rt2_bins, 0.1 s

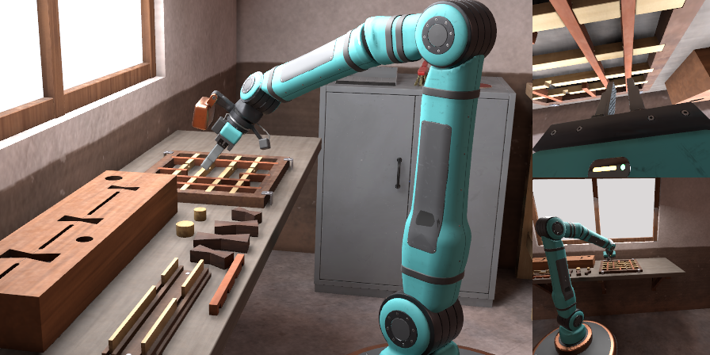R 544 -357 77, 60 -4 -80, 6 100 -1, 21. Camera 369 1407 546, 2 -96 -28, -100 -2 1

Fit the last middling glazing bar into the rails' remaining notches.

0 125 147 130 128 128 141 206
